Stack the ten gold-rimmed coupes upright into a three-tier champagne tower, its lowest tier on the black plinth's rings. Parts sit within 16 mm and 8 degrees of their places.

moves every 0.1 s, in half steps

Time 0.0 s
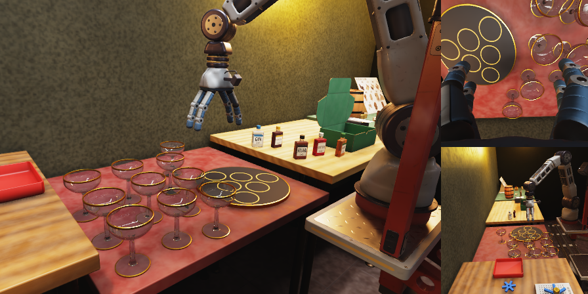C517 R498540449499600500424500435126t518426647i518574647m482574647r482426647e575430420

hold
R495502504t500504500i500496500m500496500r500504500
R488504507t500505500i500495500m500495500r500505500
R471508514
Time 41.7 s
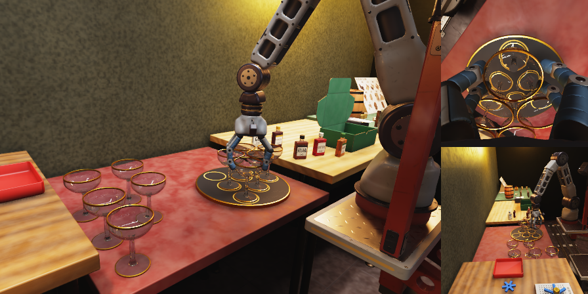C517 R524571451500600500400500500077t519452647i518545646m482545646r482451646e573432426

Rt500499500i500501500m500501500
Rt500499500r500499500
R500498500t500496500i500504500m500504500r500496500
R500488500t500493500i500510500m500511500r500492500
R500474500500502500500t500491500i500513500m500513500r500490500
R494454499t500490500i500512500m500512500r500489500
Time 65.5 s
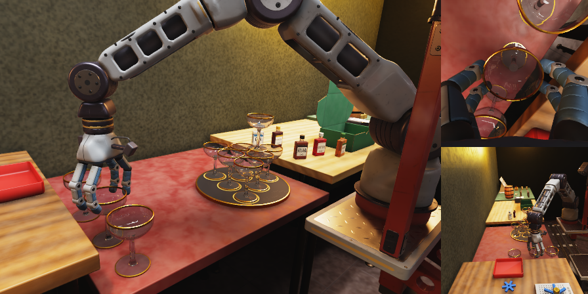C517 R439573394501600500465500406076t519452647i518543647m482543647r482453647e523468401

R507462510
R513448518
R526436535
R538432551
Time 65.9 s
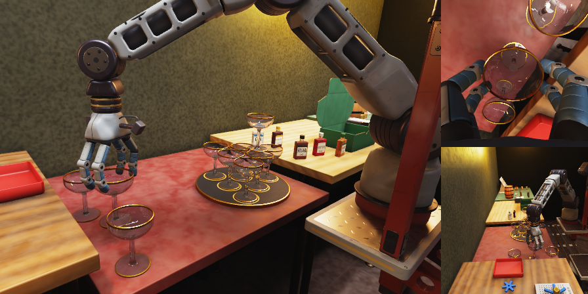C517 R443561400500600500465500406076t519452647i518543647m482543647r482453647e528461404

R548438564
R554446569
R559454576500500500500
R559460578
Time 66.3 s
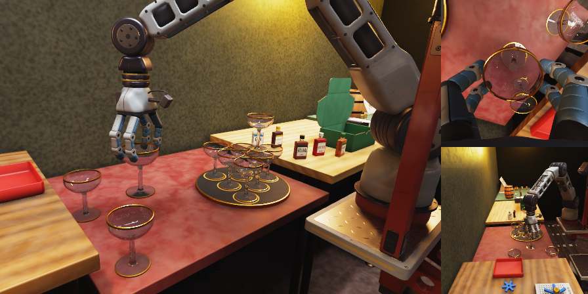C517 R455550415500600500465500406076t519452647i518543647m482543647r482453647e539450411

R560466580
R563468580
R563470580
R561472582
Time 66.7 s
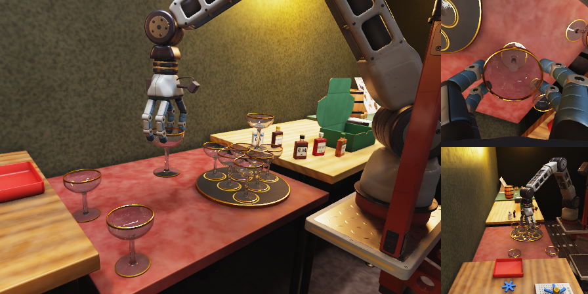C517 R468544433500600500466500406076t519452647i518543647m482543647r482453647e551441418

R561476582
R562476583
R564478582
R564480582
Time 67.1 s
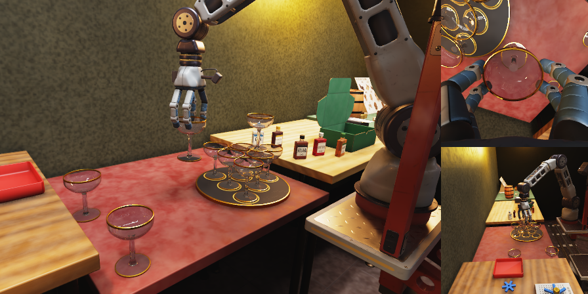C517 R482539451500600500466500406076t519452647i518543647m482543647r482453647e562436423

R564482582
R562482583500500500500
R562484583
R562488583
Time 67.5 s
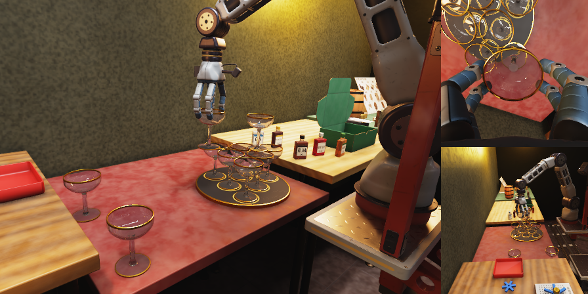C517 R496535469499600499465499406076t519452647i518543647m482543647r482453647e570433428

R559494576
R553498568
R544504555
R532512543
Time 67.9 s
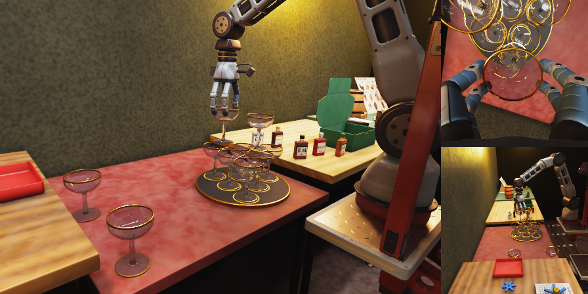C517 R506536483500600499465499406076t519452647i518543647m482543647r482453647e575432432

R519516526
R508514511
R502508503
hold
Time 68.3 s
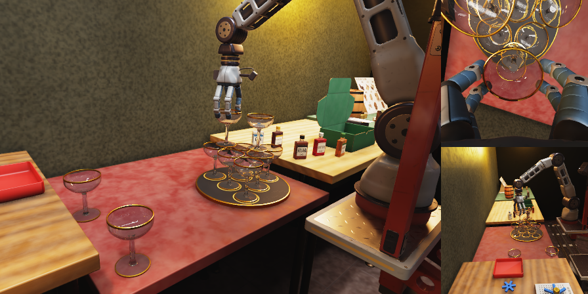C517 R508538485500600500465500406076t519452647i518543647m482543647r482453647e575433434

hold
hold
R507504500
R514508499
R514510499
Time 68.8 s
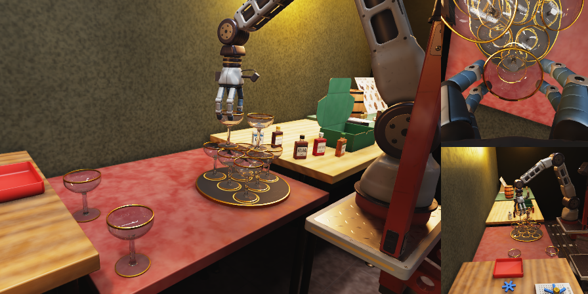C517 R510540485500600500466500406076t519452647i518543647m482543647r482453647e575433434

R512512499
R507510500
R503506500
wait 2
R500500500
hold
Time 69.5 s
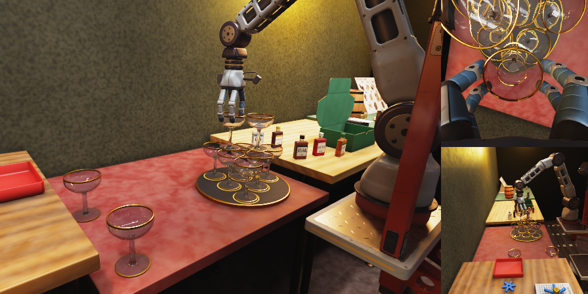C517 R511541485500600500465500406076t519452647i518543647m482543647r482454647e576433434

hold
hold
R500500500
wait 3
Rt499510499i501481498m501481498r501521498
R500502500t499505500i500491500m500491500r500510500
R500504500t501500500i500500501m500500501r500500501
R501504502500498500500t500499500i500501500m500501500r500499500
hold
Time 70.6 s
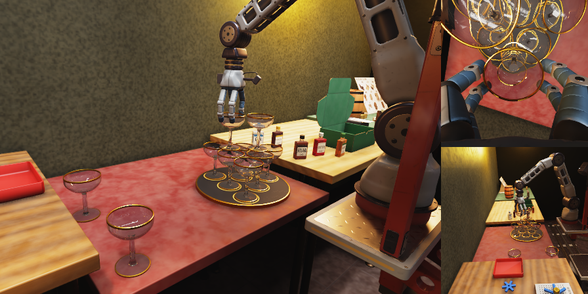C517 R511541485500600500466500406079t519451647i518546647m482546647r482452647e576433434

R500504500t500499500i500500499m500500499r500499499
R500502500t500498500i500501500m500501500r500498500
R500494500t500495500i500505500m500505500r500495500
R500480500t500492500i500512500m500512500r500492500
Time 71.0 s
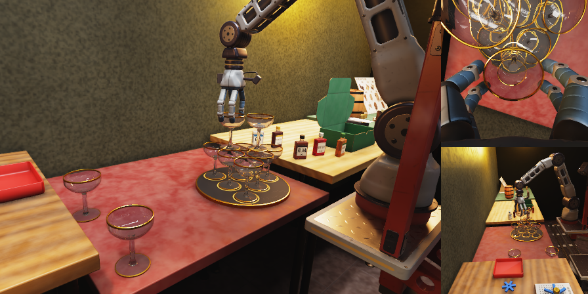C517 R511541485500600500466500406086t519447647i518549647m482549647r482449647e576433434

R499460498500502500500t500490500i500513500m500514500r500490500
R496444491t499489500i500513500m500513500r500489500
R486444471500504500500t499494500i500507500m500507500
R474454449500510500500t499498500
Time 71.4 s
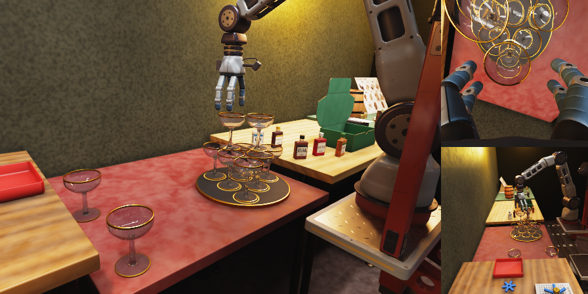C517 R509530481500600500464500407110t518436647i518562647m482563647r482437647e579431430

R465480426500518500500t500501500
R458502411500524500500
R455518404500530500500
R454524402499532498500
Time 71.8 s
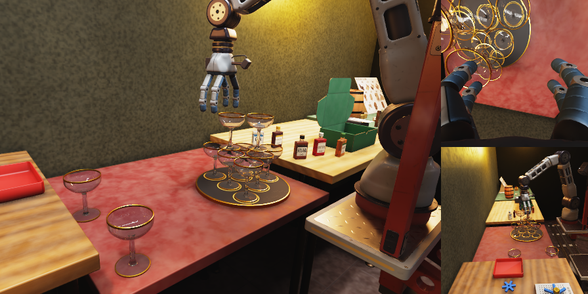C517 R500530462500600501446500416110t518437647i518563647m482563647r482437647e578430424

R455526404499532498500
R455526404500534500500
R455526404498534501500
R453526405498534501500
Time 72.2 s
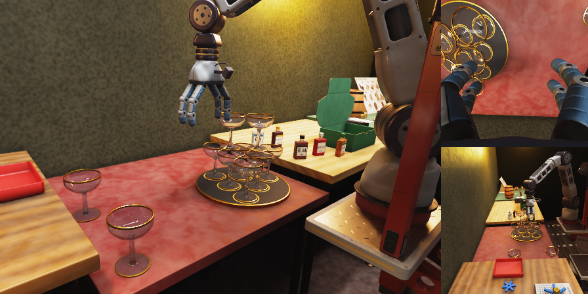C517 R491536441500600500427500431110t518437647i518563647m482563647r482437647e572431419

R455526406498532501500
R456524405500532500500
R455526404500534500500
R453524405498534501500
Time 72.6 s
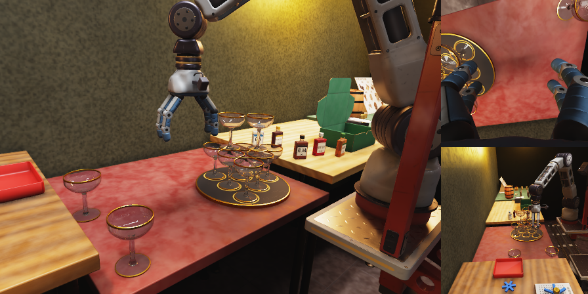C517 R481541420501600500413501451110t518437647i518563647m482563647r482437647e564434413

R453526405498534501500
R455526404500532500500
R455526404500532500500
R455524406498534501500
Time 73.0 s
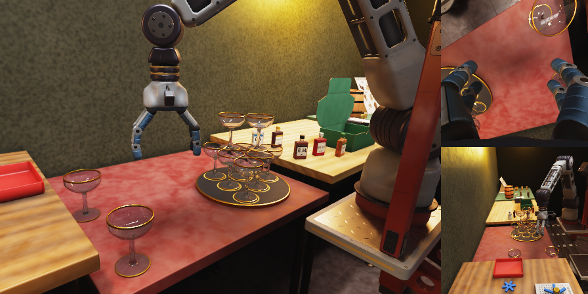C517 R471547399501600500403501474110t518437647i518563647m482563647r482437647e555439406

R455526406498534501500
R456530408500532503500
R461538414501526502500
R466544428500518500500
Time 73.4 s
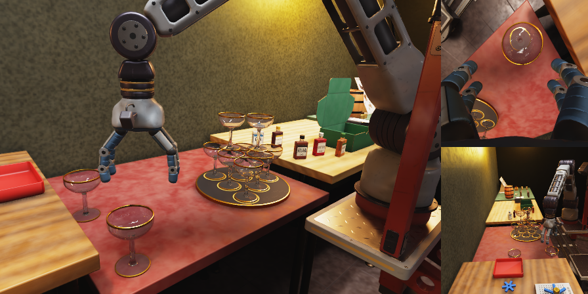C517 R462554380500600501400500496110t518437647i518563647m482563647r482437647e545446397

R476548451498512501500
R486544471498506501500
R495534486
R498524494
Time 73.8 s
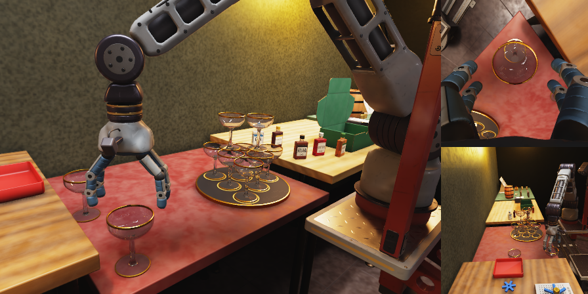C517 R459563374500600500400500500110t518437647i518563647m482563647r482437647e539452392

hold
R500504500
hold
hold
R500512500500502500500t500504500i500497500m500497500r500502500
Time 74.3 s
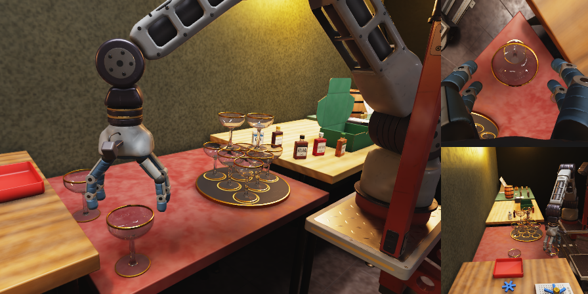C517 R459564374500600500400500500110t518437647i518563647m482563647r482437647e538452392

R500524500t500507500i500494500m500494500r500506500
R502538499t500510500i500491500m500491500r500509500
R502542499t500509500i500489500m500489500r500511500
R499536498t500507500i500489500m500489500r500511500
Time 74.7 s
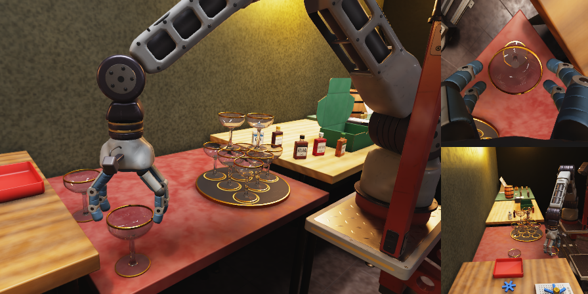C517 R460571374500600500400500500091t518447647i518554647m482554647r482445647e535455392

R500522500t500505500i500489500m500489500r500511500
R500510500t500505500i500490500m500490500r500511500
R500504500t500506500i500501500m500495500r500499500
Rt500507500m500501500r500499500
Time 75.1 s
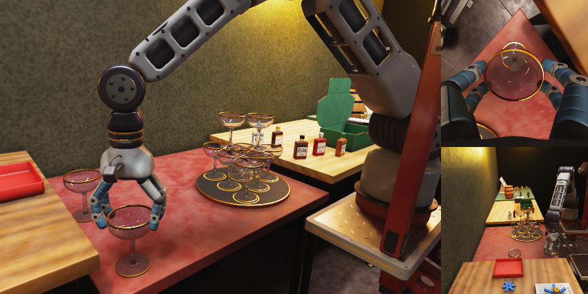C517 R459573374500600500400500500078t518453647i518547647m482546647r482452647e534456391

Rt500498500i500495500m500495500r500505500
Rt500503500i500484499m500486499r500514499
Rt500509499i500476497m500477497r500522498
Rt500512499i500477497m500478497r500523497
Ri500479498
Rm500480498
Rr500523498
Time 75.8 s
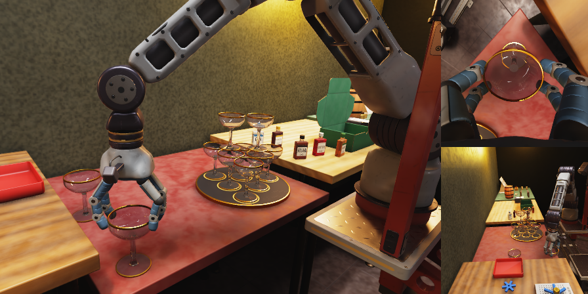C517 R459574374500600500400500500075t519453647i518544646m482544646r482453646e534456391

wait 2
R501492502
R505480506
R512462516
R519448528
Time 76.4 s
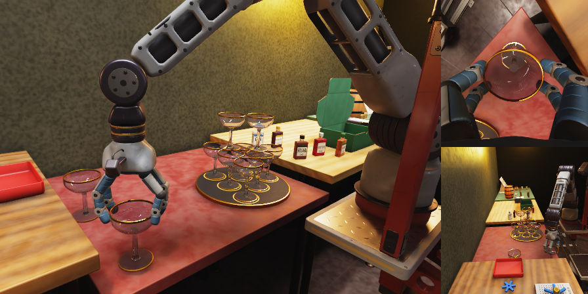C517 R461570376500600500400500500075t519453647i518544647m482543646r482453646e536454392

R533438548
R545438564
R555440574
R559446578
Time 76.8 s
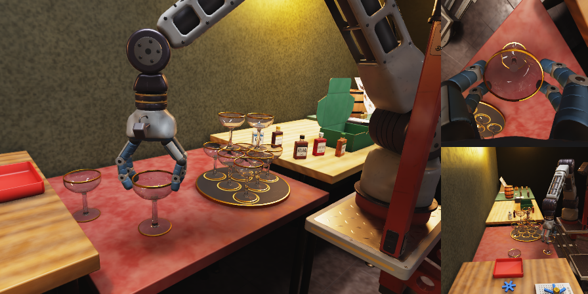C517 R470557388500600500400500500075t519453647i518544647m482543646r482453646e548443400

R560450580
R560456583
R560458583
R562460583
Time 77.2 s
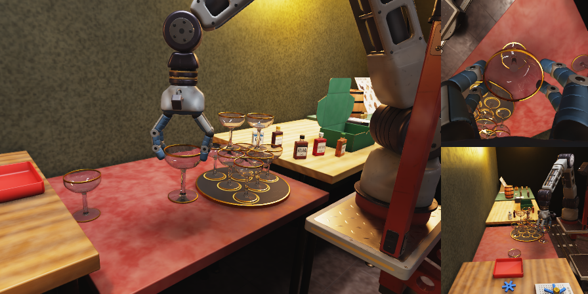C517 R483547406500600500400500500075t519453647i518544647m482543646r482453646e563434407

R562462583
R562462586
R562464586
R564466585
